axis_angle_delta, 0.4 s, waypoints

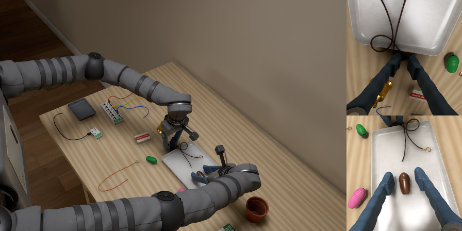R 654 -19 829, -17 69 -70, 97 24 0, 42. L 601 153 823, -4 13 -99, -97 -26 0, 14. Camera 231 -620 1830, 31 64 -70, 92 -39 5

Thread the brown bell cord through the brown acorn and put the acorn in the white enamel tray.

right position: 0.0 0.0 0.0
left position: 0.0 0.0 -0.9
